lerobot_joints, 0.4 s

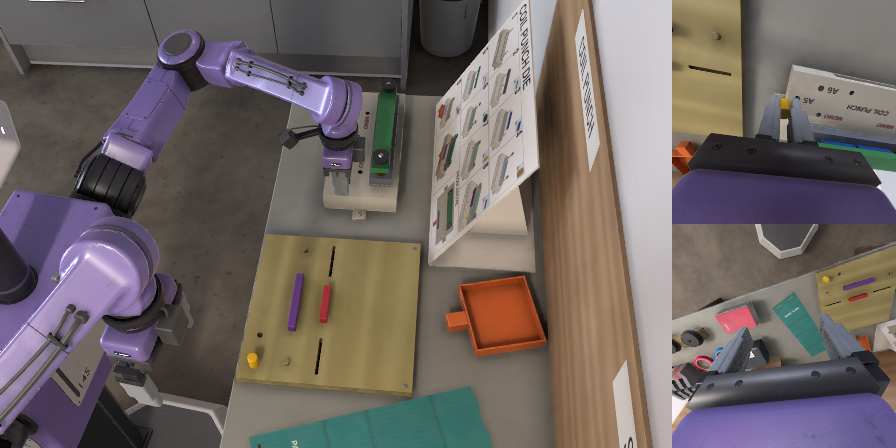R joints 158 29 71 89 96 138 -172, 346 -101 354, 0 1 -100, 1 100 1, 94. L joints 152 82 39 109 -37 -121 72, 432 419 73, 0 -1 -100, -11 99 -1, 16. Torso joints 726. Base. Camera 677 -423 1148, -18 56 -81, 97 23 -6
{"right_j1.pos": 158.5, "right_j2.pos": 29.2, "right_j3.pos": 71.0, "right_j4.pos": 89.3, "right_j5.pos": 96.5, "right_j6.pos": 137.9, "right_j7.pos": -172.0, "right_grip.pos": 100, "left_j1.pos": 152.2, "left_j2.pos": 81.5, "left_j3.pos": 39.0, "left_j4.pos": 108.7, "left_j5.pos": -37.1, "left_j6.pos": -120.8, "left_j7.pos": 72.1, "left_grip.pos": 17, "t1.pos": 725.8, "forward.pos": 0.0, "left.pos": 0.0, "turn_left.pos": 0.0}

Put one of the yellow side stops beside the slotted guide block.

{"right_j1.pos": 158.5, "right_j2.pos": 29.3, "right_j3.pos": 70.9, "right_j4.pos": 89.4, "right_j5.pos": 96.4, "right_j6.pos": 137.9, "right_j7.pos": -172.0, "right_grip.pos": 100, "left_j1.pos": 150.4, "left_j2.pos": 81.5, "left_j3.pos": 38.3, "left_j4.pos": 97.2, "left_j5.pos": -40.3, "left_j6.pos": -120.4, "left_j7.pos": 60.3, "left_grip.pos": 0, "t1.pos": 725.8, "forward.pos": -0.2, "left.pos": 0.0, "turn_left.pos": 0.0}
